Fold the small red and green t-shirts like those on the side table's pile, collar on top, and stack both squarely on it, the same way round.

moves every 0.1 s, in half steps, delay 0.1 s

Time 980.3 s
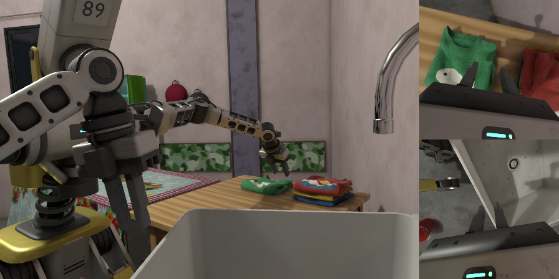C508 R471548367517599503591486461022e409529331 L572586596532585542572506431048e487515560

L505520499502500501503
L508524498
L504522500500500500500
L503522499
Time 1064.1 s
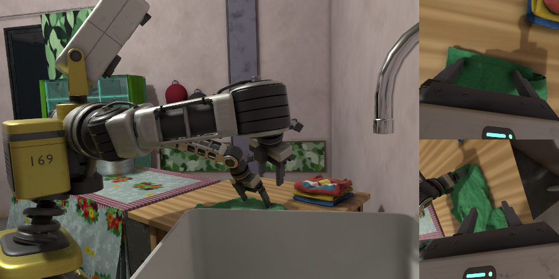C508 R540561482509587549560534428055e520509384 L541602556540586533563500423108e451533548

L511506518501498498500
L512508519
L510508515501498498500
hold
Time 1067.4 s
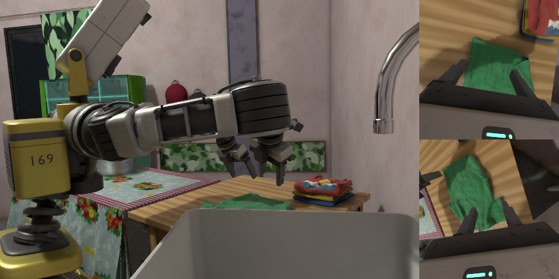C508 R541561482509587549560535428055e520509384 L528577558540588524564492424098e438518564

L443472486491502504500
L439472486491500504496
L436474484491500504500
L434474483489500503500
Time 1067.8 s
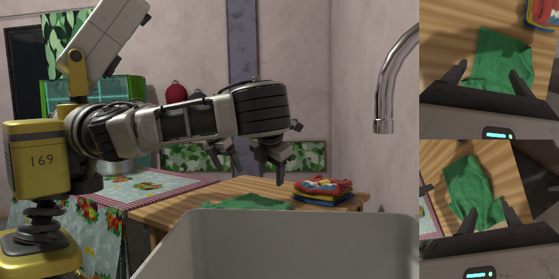C508 R541561482509587549560535428055e520509384 L515571555538591518564488424094e429514571

L429474482489500503500
L425474482491500504496
L423474481491502504500e440482521
L420476479491502504500
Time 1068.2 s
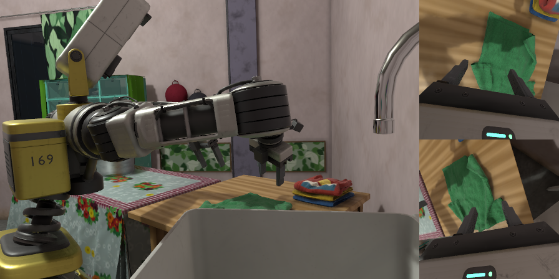C508 R541561482509587549560535428055e520509384 L497564551536593510564483425090e413511578

L415478479491500504500
L420480479492500502500
L450486487495500501500
hold
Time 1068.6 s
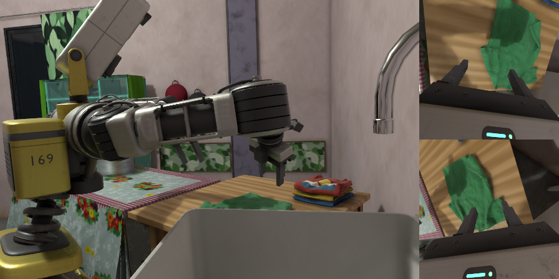C508 R540561482509587549560535428055e520509384 L482560547535593506564480426090e402510581

L500500500
hold
L502502501499498502495
R497506501497496498500 L506508501495486501500
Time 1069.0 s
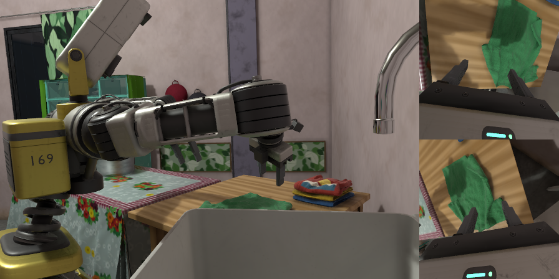C508 R540561482509587549560535428055e520509384 L481560547535594505564480426090e400510581

R496514500492492498497 L511516502491474504496
R497518498491490499500 L512518503491468504500
R498518499491490499500 L513518501491466504497
R497516498492490498500 L513518501491466504500
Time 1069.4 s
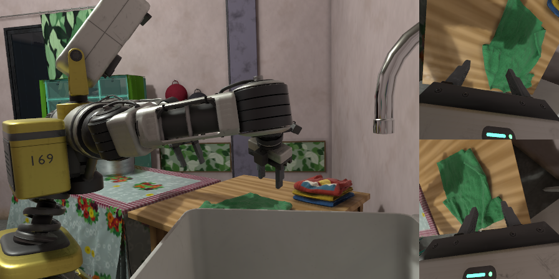C508 R540564482507589545565530430052e521509386 L484563547531595506578478441077e404511580

R497516498492490498500 L512518503491466504496e525498493
R497518498491490499500 L512518503491468504500
R496518500491490499497 L513516501491468504496
R496516500490490497500 L512518503490466506500
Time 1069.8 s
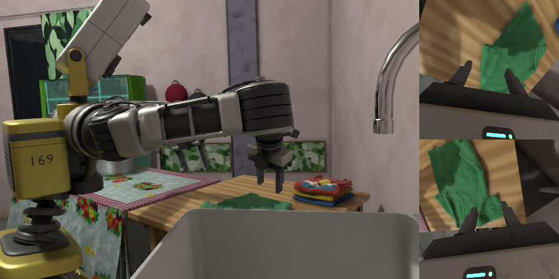C508 R539568481505592540570525433052e522509389 L487567548527596506590477464069e408511579

R497516498490490497500 L513518501490466506497
R497516498491490499500 L513518501491468504500
R497516498491490499500 L513518501491468504496
R496516500492490498500 L512516503491468504500
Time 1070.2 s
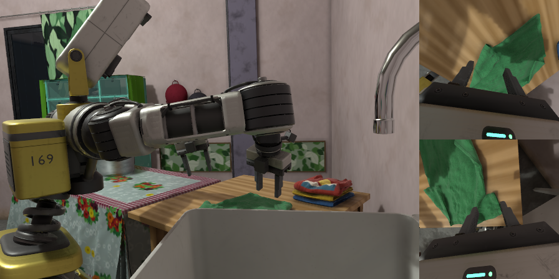C508 R538572481503594534575520437049e523509392 L489570548521598505597479489062e413513578

R496516500492490498497 L512516503491468504496
R497518498491490499500 L512518503491466504500
R497518498491490499497 L513518501491466504496
R497518498492490498500 L513518501491468504500
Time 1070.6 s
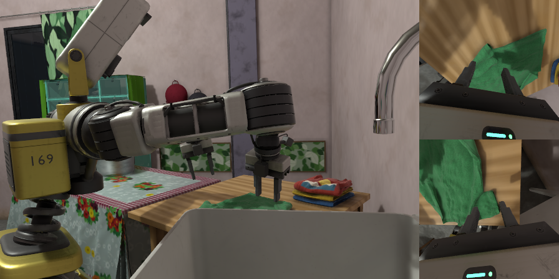C508 R537576481502596527581514443044e525510396 L493575548517599503597483519054e418516577

R497516498492490498500 L512518503491468504497e518504492
R497516498491490499500e504494521 L512516503490466506500
R497516501489490498500e505496519 L513516501491466504496
R497514501492490498500e504498516 L513518501491468504500
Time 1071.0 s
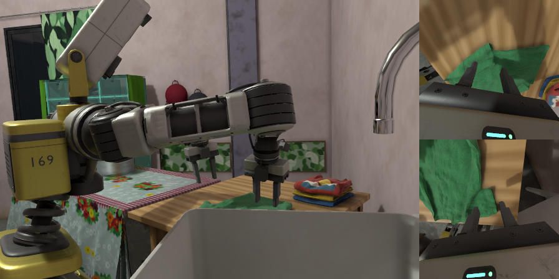C508 R537579480501598521585510448044e525510398 L495578549513599500591488541047e421517575

R497518498492490498497 L512520503491468504496
R497516498492490498500 L513518501491466504500
R496516500491490499500 L513516501491466504496
R497518498491490499500 L512516503491468504500
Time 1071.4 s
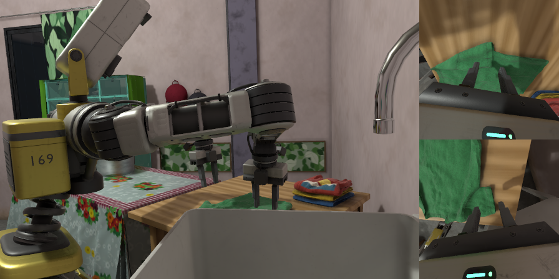C508 R536582480501599515589506454041e526510402 L498582549510599496578495563039e424519574

R497516498492490498500 L512516503491470504500
R498510499494494499500 L509510501495482501500
L503504499497494501500
R500500500500500500500
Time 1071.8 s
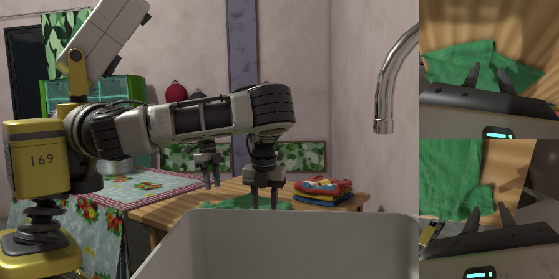C508 R535585480501599510591503459041e527510405 L500585549509599492566500575039e426521573

hold
R500500500500500500497 L500502500
R496510500499504502500 L501512498502500501500
R492522498497506501500 L505522496504498505496
